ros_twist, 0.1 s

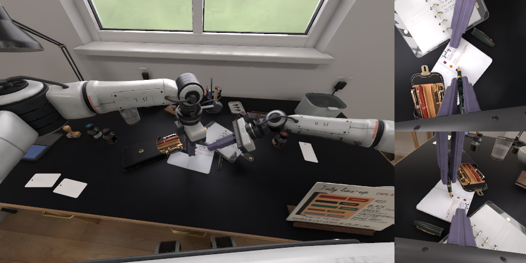R 468 -86 22, 8 79 -61, 100 -10 0, 0. L 434 3 56, -1 3 -100, -93 -38 0, 12. Base. Camera 148 -5 483, 67 -4 -74, -7 -100 0

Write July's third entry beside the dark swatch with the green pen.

right_twist: {linear: {x: 0.000, y: 0.000, z: 0.000}, angular: {x: 0.00, y: 0.00, z: 0.00}}
right_gripper: {position: 0.000}
left_twist: {linear: {x: -0.020, y: -0.040, z: 0.006}, angular: {x: 0.00, y: 0.00, z: 0.00}}
left_gripper: {position: 0.000}
cmd_vel: {linear: {x: 0.000, y: 0.000}, angular: {z: 0.00}}
